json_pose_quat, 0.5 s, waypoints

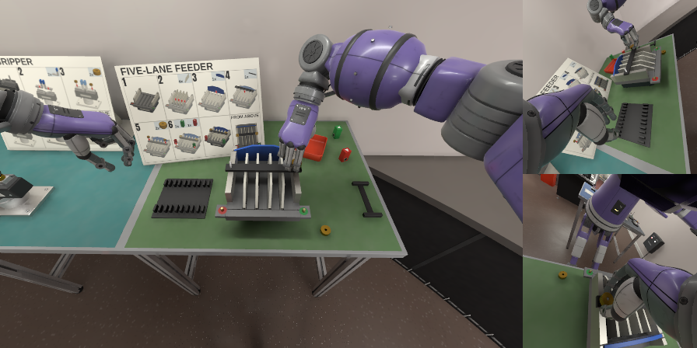R 497 -85 150, 0 0 -100, -89 46 0, 22, tips 15 27 124, 24 65 125, 6 63 125, -10 41 66. L 450 306 197, 0 0 -100, -64 77 0, 16, tips 15 -32 124, 24 -62 125, 6 -62 125, -10 -41 65. Base. Head 0 50. Camera 158 1 504, 64 0 -76, 0 -100 0
{"right": {"position": [0.497, -0.085, 0.150], "rotation": [0.001, -0.521, 0.854, 0.000], "gripper": 0.022, "thumb": [0.015, 0.027, 0.124], "index": [0.024, 0.065, 0.125], "middle": [0.006, 0.063, 0.125], "ring": [-0.010, 0.041, 0.066]}, "left": {"position": [0.450, 0.306, 0.197], "rotation": [0.001, 0.341, -0.940, 0.001], "gripper": 0.016, "thumb": [0.015, -0.032, 0.124], "index": [0.024, -0.062, 0.125], "middle": [0.006, -0.062, 0.125], "ring": [-0.010, -0.041, 0.065]}, "base": [0.000, 0.000, 0.000], "head": [-0.001, 0.870]}

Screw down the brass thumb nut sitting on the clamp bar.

{"right": {"position": [0.497, -0.087, 0.149], "rotation": [0.002, -0.011, 1.000, -0.004], "gripper": 0.004, "thumb": [0.017, 0.044, 0.119], "index": [0.023, 0.056, 0.123], "middle": [0.005, 0.055, 0.122], "ring": [-0.010, 0.041, 0.063]}, "left": {"position": [0.450, 0.305, 0.197], "thumb": [0.015, -0.031, 0.124], "index": [0.024, -0.063, 0.125]}}
